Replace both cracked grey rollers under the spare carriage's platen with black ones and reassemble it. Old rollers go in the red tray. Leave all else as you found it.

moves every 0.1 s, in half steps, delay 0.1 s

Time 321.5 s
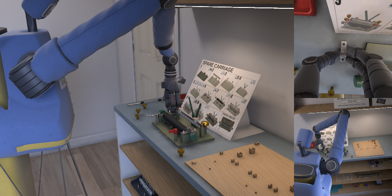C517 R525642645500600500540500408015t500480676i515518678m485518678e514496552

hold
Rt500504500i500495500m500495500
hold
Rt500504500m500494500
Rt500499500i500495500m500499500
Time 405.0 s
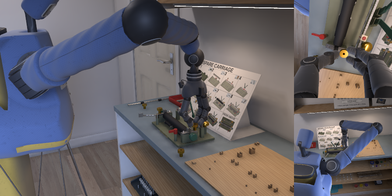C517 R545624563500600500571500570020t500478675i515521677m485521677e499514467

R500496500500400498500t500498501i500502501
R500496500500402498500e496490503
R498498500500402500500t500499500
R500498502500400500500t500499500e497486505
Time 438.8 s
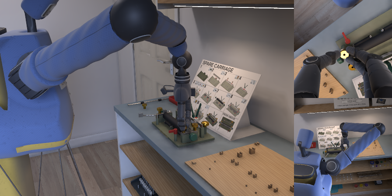C517 R532625557500600500539500592013t500483676i515517677m485519677e493512460

R498496502502600500500e501514496
R498498502502598500500t500508497i500495498m500494498
R498496502500598500500t500502499i500499499m500498499e501512494
R499496504500598500500t500499500i500501500m500501500
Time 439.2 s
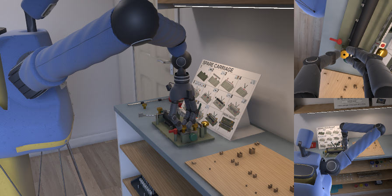C517 R532625558500600500590500544014t500482676i515518678m485519677e494514460

R498496502500574500500t500498500i500502500m500503500e501508496
R498498500500536500500t500497500i500504500m500504500
R498498500500510500500
R498498502m500501500
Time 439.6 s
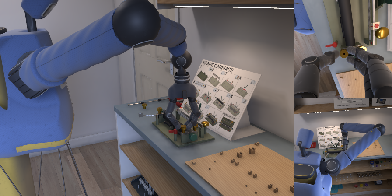C517 R532625558500600500599500512021t500478677i515521677m485522677e495515460

Rt500498500
R498496502500474500500t500498500
R498494500500436500500t500498500i500501501e495498495
R498494498500410500500m500500501
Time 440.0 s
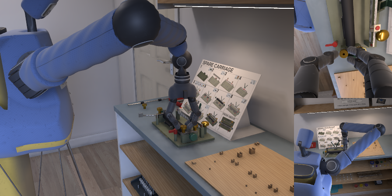C517 R532625558500600500595500532023t500476677i515522678m485522677e494514459

R498492500500402498500e493492497
R500492500500402498500e494490499
R500492502500400498500e494490501
R500496500500402500500e496496501
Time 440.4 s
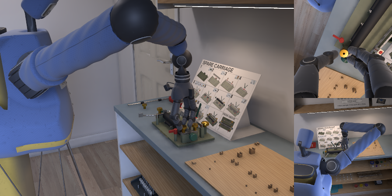C517 R533624558500600500558500581024t500476677i515523678m485523678e493512460

R500498500500402500500
R500496502500402500500e498496500
R500496502500402498500
R501496504500400498500e499490504
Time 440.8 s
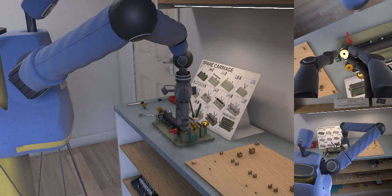C517 R533624557500600500492500600024t500476677i515523678m485523678e493511460

R498498502500400498500
R499498504500402498500e499492504
R498498502498402500500
R501496504498400500500e499490506
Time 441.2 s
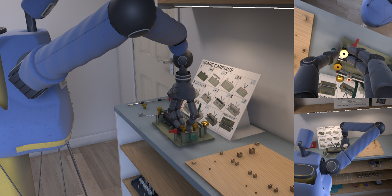C517 R533624558500600500423500563024t500476677i515523678m485523678e492508462

R499496504500400498500
R499496504500402498500e496492501
R497496505500402498500
R499498504500400500500e499490504
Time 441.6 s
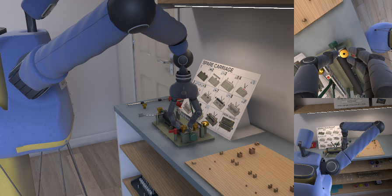C517 R534624558500600500400500496024t500476677i515523678m485523678e492506463

R497498505500402500500
R497496505500402498500e496490503
R497496505500400498500
R496496503500400500500e496490503
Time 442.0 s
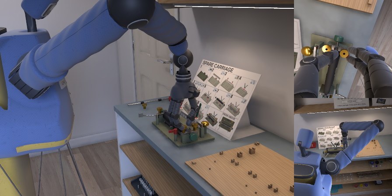C517 R534624559500600500427500432024t500476677i515523678m485523678e491503464

R496498503500402500500
R494498503500402498500e494490503
R494498503500402498500
R494496501500400500500e494490501
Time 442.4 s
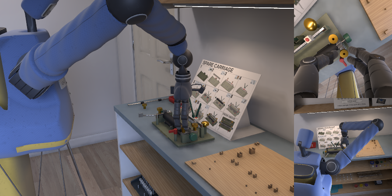C517 R533624559500600500480500402024t500476677i515523678m485523678e491501465

R496496501500400500500
R496498503500402500500e496490501
R494502501500402500500t500501500i500498500m500499500
R494500501500400498500t500505500i500494500m500494500e496492503
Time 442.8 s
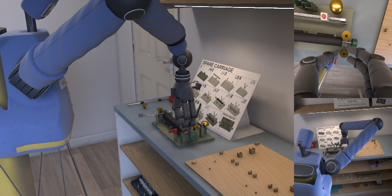C517 R533625559500600500557500418024t500476677i515523678m485522678e490498467

R496500501500402498500
R496500501500410500500t500502500i500499500m500499500e496492503
R496500501500446500500t500503499i500497499m500498499
R498498500500480500500t500507497i500494498m500495498
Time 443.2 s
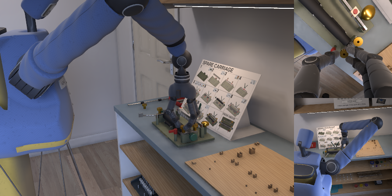C517 R532625559500600500592500462017t500480677i515519679m485519678e489496467

Rt500511496i500491497m500491497
R498498502500500500500t500510496i500491497
R498496502500508500500t500507498i500494498m500495499
R499496504500544500500
